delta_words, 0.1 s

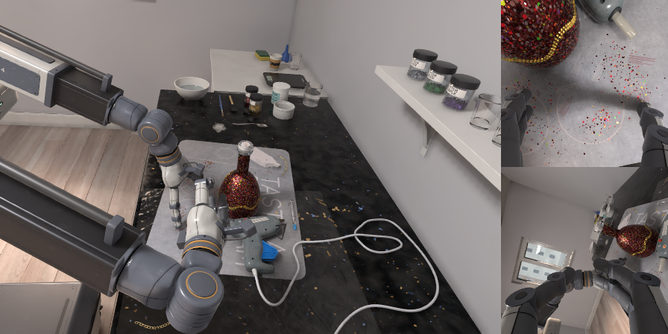R -21 443 549, 2 5 100, 36 93 -5, 22, tips 0 -20 146, 12 19 147, -12 19 147. L -86 660 767, 36 93 2, -35 16 -93, 126, tips 0 75 146, 12 -74 147, -12 -74 147. Camera 690, 6 56 82, 99 -11 0

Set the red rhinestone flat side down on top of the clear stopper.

R right 0 open 1t500500500i500500500m500500500 L left 22 down 4 near 5 tipaway 1 cw 3 close 1t500499500i500500499m500500500
